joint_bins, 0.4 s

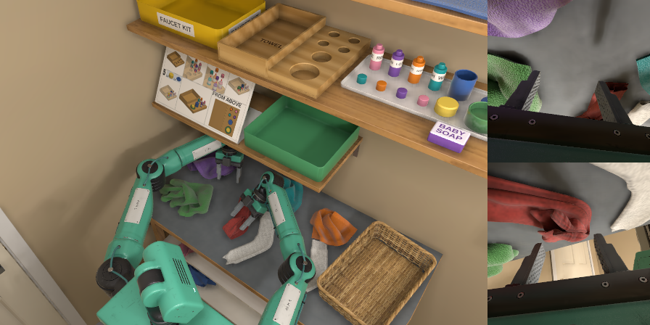R joints 79 -11 -70 42 -66 106 -96, 567 181 51, -68 30 -67, -40 -92 0, 67. L joints 97 34 -102 51 -68 103 -143, 711 350 63, -31 -13 -94, 35 -94 2, 76. Torso joints 492. Base. Camera -156 -465 1362, 54 45 -71, 61 -79 -4

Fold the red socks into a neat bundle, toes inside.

144 146 118 167 109 123 134 167 128 128 128 128 128 128 128 175 128 128 128 128
